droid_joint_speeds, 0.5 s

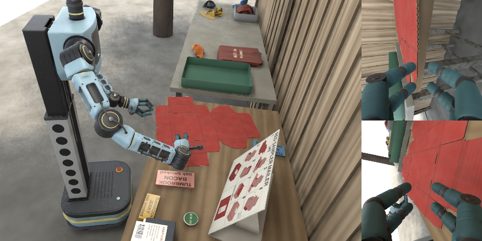R joints 27 48 -38 51 130 -75 53, 496 -304 882, 23 87 -43, 18 -48 -86, 30, tips 19 -23 131, 19 23 131, -19 23 131, -19 -23 131. L joints -19 20 -49 90 -89 -48 109, 360 97 785, 94 -2 -35, -35 1 -94, 17, tips 19 17 130, 19 -17 130, -19 -17 130, -19 17 130. Torso joints 793. Base. Camera 295 -1238 1770, 15 77 -62, 99 -14 6

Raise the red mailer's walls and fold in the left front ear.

[-0.01, 0.01, 0.00, 0.03, 0.00, 0.01, 0.01, 0.72, 0.000, 0.000, 0.000, 0.000, 0.000, 0.000, 0.000, 0.000, 0.000, 0.000, 0.000, 0.000, 0.00, 0.00, 0.00, -0.01, 0.00, 0.00, 0.00, 0.80, 0.000, 0.005, 0.002, 0.000, -0.006, 0.003, 0.000, -0.006, 0.003, 0.000, 0.007, 0.003, 0.000, 0.000, 0.000, 0.000]
